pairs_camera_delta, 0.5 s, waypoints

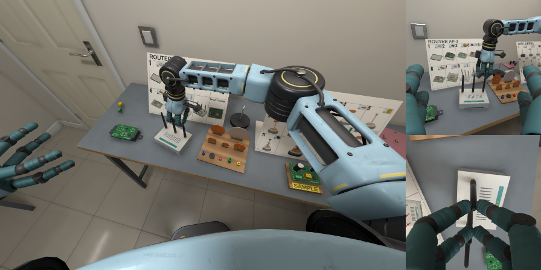R -99 -58 604, -8 56 83, -40 74 -54, 3, tips 18 -9 132, 19 10 132, -19 6 131, -19 -6 131. L -340 23 321, 59 -61 52, 80 44 -40, 112, tips 19 66 131, 19 -66 131, -19 -66 131, -19 66 131. Base. Camera 1456, 0 -58 -81

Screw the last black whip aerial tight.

R: position x=+16 y=-8 z=+6 rotation rx=+0.3 ry=+36.9 rz=+51.7 grip=-3 thumb thumb_x=+0 thumb_y=+1 thumb_z=+0 index index_x=+0 index_y=-2 index_z=+0 middle middle_x=+0 middle_y=-1 middle_z=+0 ring ring_x=+0 ring_y=+1 ring_z=+0 | L: position x=+1 y=+0 z=+1 rotation rx=+0.0 ry=-0.1 rz=+0.0 | base forward=+0 left=+1 turn_left=+0.0
